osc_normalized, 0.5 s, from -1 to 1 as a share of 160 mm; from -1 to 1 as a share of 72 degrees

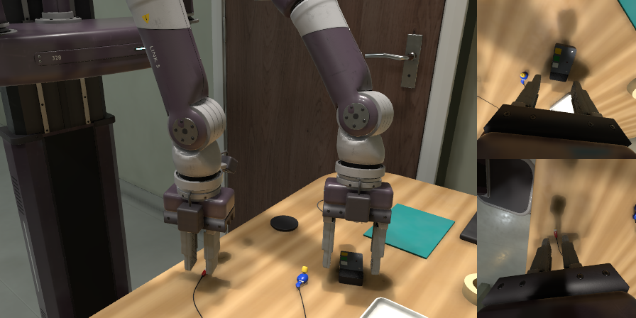R 424 -27 33, -1 -1 -100, 87 50 -1, 24. L 590 132 41, 10 -15 -98, 84 54 0, 60. Camera 875 -372 433, -67 64 -38, 69 73 0

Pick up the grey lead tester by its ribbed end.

[-0.006, 0.000, -0.040, 0.000, 0.001, -0.014, 0.68, 0.007, 0.005, -0.057, 0.000, 0.000, 0.000, -0.11]
